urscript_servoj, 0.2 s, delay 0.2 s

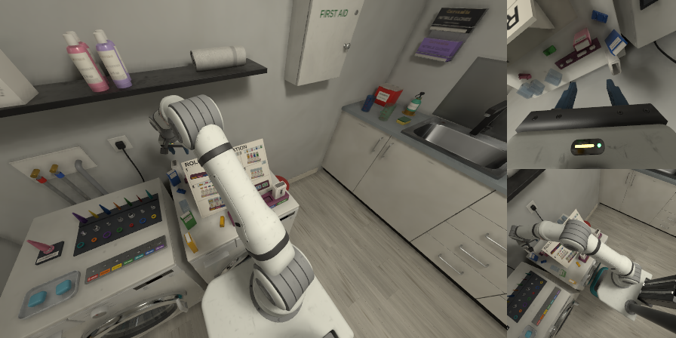R joints -14 42 76 -13 45 -135, 752 136 243, 32 -8 -94, 39 92 5, 56. Torso joints 604. Base. Camera -4 113 787, 62 -32 -71, -46 -89 0
servoj([-0.2433, 0.7305, 1.3343, -0.2219, 0.7900, -2.3512])
rq_move(124)
set_torso([0.604])
set_base([0.000, 0.000, 0.0000])

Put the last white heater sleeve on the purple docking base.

servoj([-0.2725, 0.9647, 1.0992, -0.2713, 0.7098, -2.4623])
set_base([0.000, 0.000, -0.0001])
